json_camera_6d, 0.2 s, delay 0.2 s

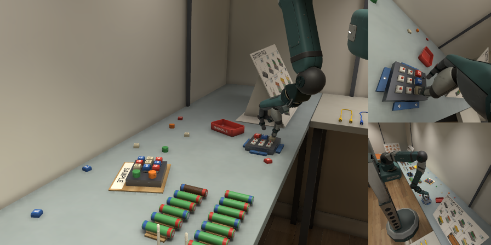R 271 21 1121, 4 85 53, -56 -42 71, 19, tips 17 21 126, 16 66 126, 7 44 74. Base. Camera 426, 1 -95 -31
{"arm": {"position": [0.271, 0.021, 1.121], "rotation": [-0.825, 0.325, -0.463, -0.565, -0.418, 0.712], "gripper": 0.019, "thumb": [0.017, 0.021, 0.126], "index": [0.016, 0.066, 0.126], "middle": [0.007, 0.044, 0.074]}, "base": [0.000, 0.000, 0.000]}

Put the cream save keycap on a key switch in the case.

{"arm": {"position": [0.258, 0.004, 1.121], "rotation": [-0.797, 0.354, -0.489, -0.602, -0.408, 0.686], "gripper": 0.019, "thumb": [0.015, 0.023, 0.125], "index": [0.015, 0.070, 0.126], "middle": [0.006, 0.044, 0.073]}, "base": [0.000, 0.000, 0.000]}
